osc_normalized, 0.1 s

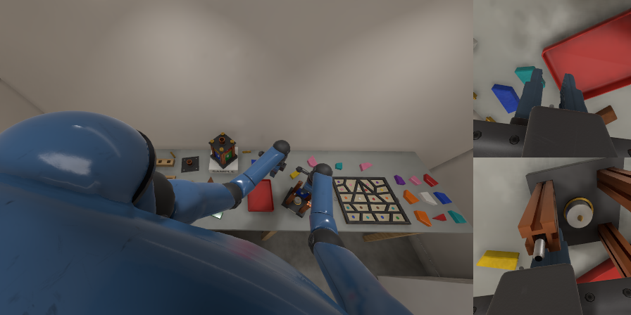R 581 -119 102, 0 0 -100, -100 10 0, 2. L 565 73 156, 0 -5 -100, -100 9 0, 24. Base. Camera 92 36 945, 48 28 -83, 51 -86 0

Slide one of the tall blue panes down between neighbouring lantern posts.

[0.000, 0.000, 0.000, 0.000, 0.000, 0.000, 0.99, 0.000, 0.000, 0.000, 0.000, 0.000, 0.000, 0.48, 0.000, 0.000, 0.000]
